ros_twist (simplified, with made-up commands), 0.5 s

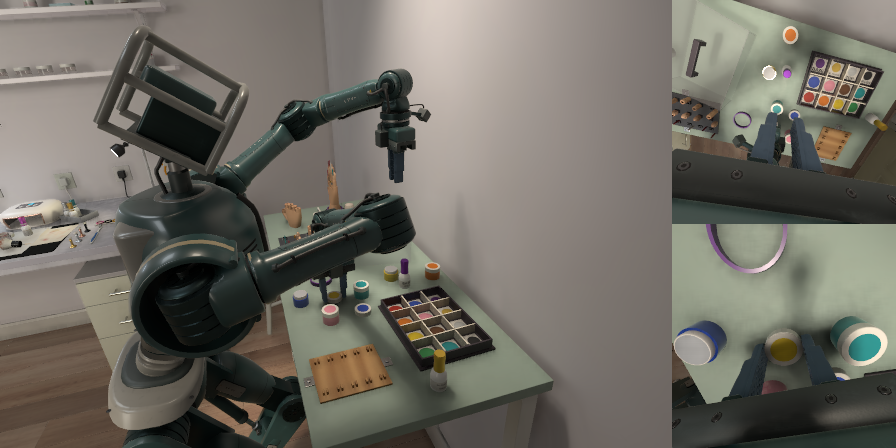R 317 96 22, 0 1 -100, 100 6 0, 41. L 496 96 320, 0 1 -100, 2 -100 -1, 18. Base. Camera 145 -714 596, 21 89 -41, 96 -26 -7

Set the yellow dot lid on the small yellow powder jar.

right_twist: {linear: {x: 0.070, y: -0.166, z: 0.103}, angular: {x: 0.00, y: 0.00, z: 0.00}}
right_gripper: {position: 0.036}
left_twist: {linear: {x: 0.000, y: 0.000, z: 0.000}, angular: {x: 0.00, y: 0.00, z: 0.00}}
left_gripper: {position: 0.018}
cmd_vel: {linear: {x: 0.000, y: 0.000}, angular: {z: 0.000}}
